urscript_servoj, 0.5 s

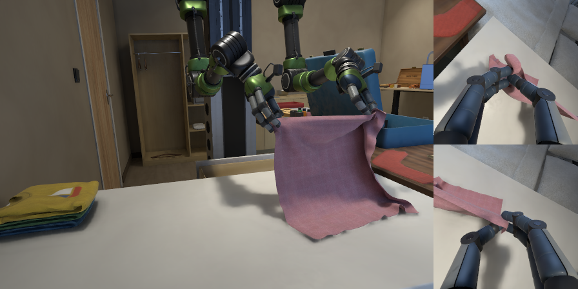R joints 2 9 104 36 -91 56, 634 -175 1031, 67 -1 -74, 32 -90 29, 0, tips 0 -6 145, 12 2 146, -12 2 146. L joints -6 4 101 45 -51 95, 657 104 1031, 67 -5 -74, 30 -90 33, 0, tips 0 11 144, 12 1 146, -12 0 145. Torso joints 748. Base. Camera 1226 -517 1149, -92 30 -24, 32 95 -4
servoj([0.0384, 0.1489, 1.8079, 0.6254, -1.5901, 0.9857]) # right
rq_move(255) # right
set_thumb([0.000, -0.006, 0.145]) # right
set_index([0.012, 0.002, 0.146]) # right
set_middle([-0.012, 0.002, 0.146]) # right
servoj([-0.1007, 0.0767, 1.7662, 0.7830, -0.8819, 1.6548]) # left
rq_move(255) # left
set_thumb([0.000, 0.011, 0.144]) # left
set_index([0.012, 0.001, 0.146]) # left
set_middle([-0.012, 0.000, 0.145]) # left
set_torso([0.748])
set_base([0.000, 0.000, 0.0000])

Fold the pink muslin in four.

servoj([0.0284, -0.0440, 1.8689, 0.6215, -1.5217, 0.9453]) # right
set_thumb([0.000, 0.017, 0.131]) # right
set_index([0.012, -0.015, 0.136]) # right
set_middle([-0.012, -0.018, 0.135]) # right
servoj([-0.0954, -0.1045, 1.8106, 0.8424, -0.8404, 1.5445]) # left
rq_move(254) # left
set_thumb([0.000, -0.011, 0.133]) # left
set_index([0.012, 0.018, 0.136]) # left
set_middle([-0.012, 0.014, 0.137]) # left
